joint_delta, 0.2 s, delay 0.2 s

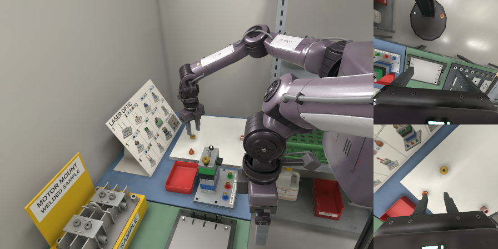R joints 95 52 -125 62 -63 16 -32, 539 -466 95, 0 0 -100, -70 -71 0, 40. L joints 151 34 -129 139 -54 32 -172, 323 131 303, 0 0 -100, 0 100 0, 110. Torso joints 827. Base. Camera 387 491 782, 15 -82 -56, -99 -12 -9

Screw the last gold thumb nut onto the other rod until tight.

R420440499318527574175500 L498499499500501497500500 T501 B500500500
